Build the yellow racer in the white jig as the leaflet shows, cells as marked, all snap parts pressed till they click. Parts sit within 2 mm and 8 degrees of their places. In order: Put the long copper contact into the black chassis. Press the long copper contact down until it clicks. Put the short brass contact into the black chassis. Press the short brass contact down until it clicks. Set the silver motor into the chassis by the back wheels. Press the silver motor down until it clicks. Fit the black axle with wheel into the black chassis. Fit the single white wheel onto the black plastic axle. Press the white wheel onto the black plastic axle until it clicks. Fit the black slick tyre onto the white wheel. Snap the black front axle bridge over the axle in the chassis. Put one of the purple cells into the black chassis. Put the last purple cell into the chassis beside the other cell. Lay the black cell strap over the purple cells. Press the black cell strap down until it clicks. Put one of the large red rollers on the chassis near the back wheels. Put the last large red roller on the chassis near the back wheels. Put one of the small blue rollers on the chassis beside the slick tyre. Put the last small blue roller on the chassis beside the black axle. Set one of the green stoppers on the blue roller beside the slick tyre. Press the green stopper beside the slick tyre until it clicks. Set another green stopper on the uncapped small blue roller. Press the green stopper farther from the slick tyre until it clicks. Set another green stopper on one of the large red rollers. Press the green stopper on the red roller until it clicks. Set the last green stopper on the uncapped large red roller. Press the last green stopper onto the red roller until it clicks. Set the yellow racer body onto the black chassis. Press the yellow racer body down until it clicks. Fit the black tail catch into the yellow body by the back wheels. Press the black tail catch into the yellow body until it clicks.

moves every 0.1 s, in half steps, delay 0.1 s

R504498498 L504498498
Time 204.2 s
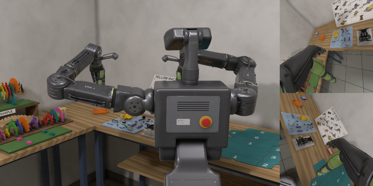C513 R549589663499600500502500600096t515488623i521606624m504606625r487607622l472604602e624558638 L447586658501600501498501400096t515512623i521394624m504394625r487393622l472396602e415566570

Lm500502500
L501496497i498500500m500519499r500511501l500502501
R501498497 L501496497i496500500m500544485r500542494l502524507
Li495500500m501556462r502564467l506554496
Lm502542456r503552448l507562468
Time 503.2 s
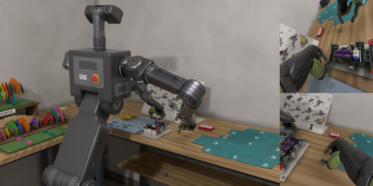C513 R555652677472586544567484573017t515524624i515570625m507544574r490540566l479539560e550574574 L523651718500600500400500500007t517469607i518440608m507455563r490458557l478459551e433588757

L417500501500518500500t500498500m499500506r500501505l500500503
L396516500500524500500m500500505r500500504l500500503
L387524500498528501500i500501500m500500502r500500502l500500502e408488523
L387524500498528501500m500500502r500500502e411478520
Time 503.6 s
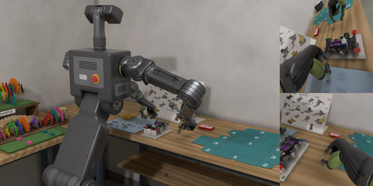C513 R555652676472585544567484573017t515524624i515570625m507544574r490540566l479539560e550574574 L506651718500600500401500513007t517469606i518437608m506456572r490460564l478460557e418586762

L387526500498526501500e412478513
L394526499498524501500l501500501e418478507
L418526498500520500500
L445524499500514500500
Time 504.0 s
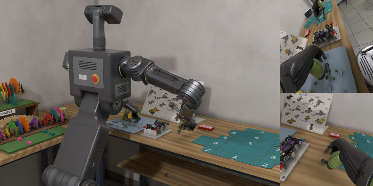C513 R555652676472586544567484573017t515524624i515570625m507544574r490540566l479539560e550574574 L482657719500600499405501532007t517468607i518437608m506457574r490460566l478460558e399582765

L472516499l500501501
hold
hold
hold
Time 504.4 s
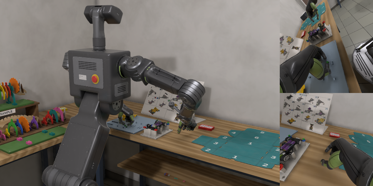C513 R555652676473586544567484573017t515524624i515570625m507544574r490540566l479539560e550574574 L475660718501600499407501538007t517468607i518437608m506457574r490460566l479461559e393581765

hold
L501508502500502500500
L504516503
L503512501
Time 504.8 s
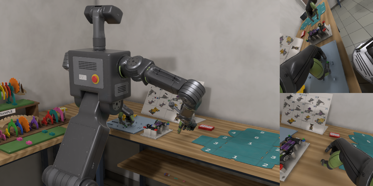C513 R555652676473586544567484573017t515524624i515570625m507544574r490540566l479539560e550574574 L475661719500600499408501538007t517468607i518437608m506457574r490460566l479461560e394581765

hold
L497498499
hold
Lt500495500i501505500
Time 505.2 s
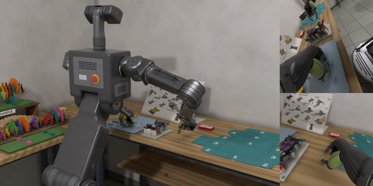C513 R555652676473585544567484573017t515524624i515570625m507544574r490540566l479539560e550574574 L476663719500600499408500538007t517468607i518437608m506457574r490460566l479461560e395582764

hold
Li500505500
Li500505500
Li500505500
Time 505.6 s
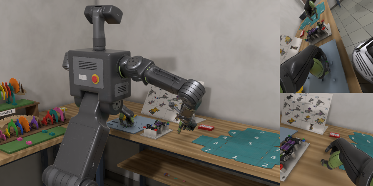C513 R555652676473586544567484573017t515524624i515570625m507544574r490540566l479539560e550574574 L476663719500600499408501538000t517464607i519442608m506457574r490460566l479461560e395582764

Lt500499500i501505500
Lt500501499i500501499
Lt501498497i501503497m500500498r500500498l500499498
Lm500500497r500500497l501500497
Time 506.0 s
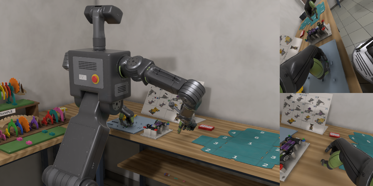C513 R555652676473585544567484573017t515524624i515570625m507544574r490540566l479539560e550574574 L476662719500600499408501538000t517464607i519445609m506457574r490460566l479461560e395582764

Lt501495498i501504498m500500497
Lt500496499i500503499m500500497r500500497l501500498
Lt500497500i500502500m500500497r500500497l500500498
Lm500500497r500499498l500499498
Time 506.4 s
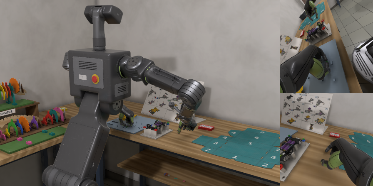C513 R555652676473585544567484573017t515524624i515570625m507544574r490540566l479539560e550574574 L476662719500600499408501538000t518464606i519445608m506456571r490460563l479461557e395582764

L498498501
L499488498
L505478493500496500500
L522472477500484500500
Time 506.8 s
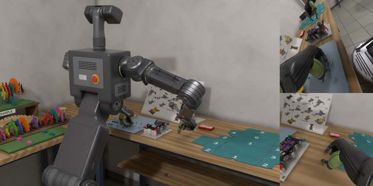C513 R555652676473585544567484573017t515524624i515570625m507544574r490540566l479539560e550574574 L476662719500600499408501538000t518464607i519445608m506456568r490459561l479460555e395582765

L539470459500474500500
L561466443502462499500
L574462434502454499500
L581460426501450497500e608572452
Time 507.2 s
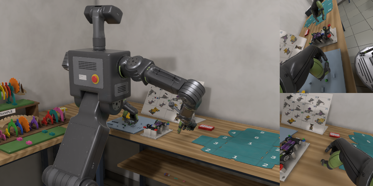C513 R555652676473586544567484573017t515524624i515570625m507544574r490540566l479539560e550574574 L484655711500600500402500521000t518464607i519445608m506456568r490459561l479460555e401591761

L583464425501448497500e624564439
L583472422499446498500t501497498i501504498r499499499e630560420
L578484425500448500500t501496498m500499498r499499498l500499499
L569492434502454499500i501504497l500499498
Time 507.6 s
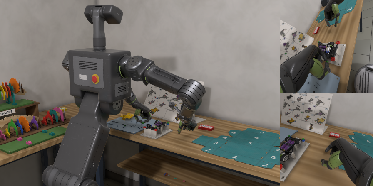C513 R556652676473586544567484573017t515524624i515570625m507544574r490540566l479539560e550574574 L503648694501600499402501482000t518464607i519445608m506456568r490459561l479460555e427606748

L559496444502462499500t500495497i500505497m500500497r500499497e577536405
L539506459500474500500m500500497l500499498e543534419
L523514474500484500500i500504498e522524443
L510510488502492499500t501497498i501503498m500499500
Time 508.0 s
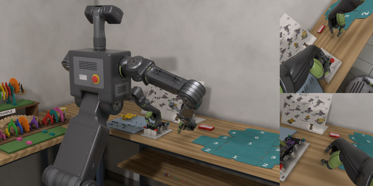C513 R555652676472585544567484573017t515524624i515570625m507544574r490540566l479539560e550574574 L517648682501600499411500454000t518464607i519445608m506456565r490458558l478459553e443614728

Li500502499m500500502r500500501l501501501
Lm500500503r500500502l501501502
Lt500498499m500501503l501501502
L498498501r500501502
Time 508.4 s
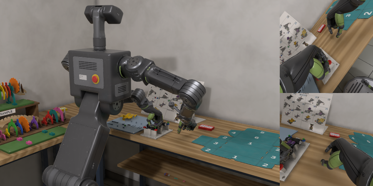C513 R555652676473586544567484573017t515524624i515570625m507544574r490540566l479539560e550574574 L518649680501600500413501451000t518464606i519445608m506456565r490458558l479459553e445615724

hold
hold
L498500501
L501500502
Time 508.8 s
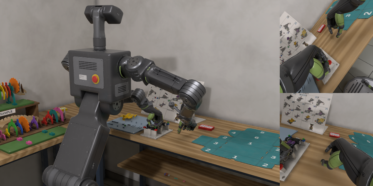C513 R555652676473585544567484573017t515524624i515570625m507544574r490540566l479539560e550574574 L518649680501600500413501451000t518464606i519445608m506456567r490459560l479459554e445615725

L503502501
hold
L497502499
L497502499
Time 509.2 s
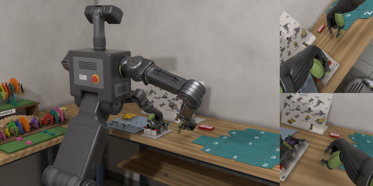C513 R555652676473585544567484573017t515524624i515570625m507544574r490540566l479539560e550574574 L519650680501600500413501451000t518464606i519445608m506456567r490459560l479459554e445615724

L498502501
L498502501
hold
L497500499
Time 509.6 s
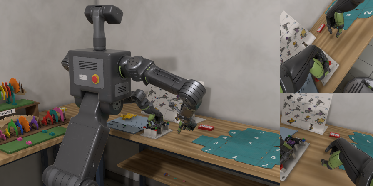C513 R555652676473585544567484573017t515524624i515570625m507544574r490540566l479539560e550574574 L519651680501600500413501451000t518464606i519445608m506456567r490459560l479459554e444616724

hold
hold
hold
Lt500499500
Lt501500500i500501500
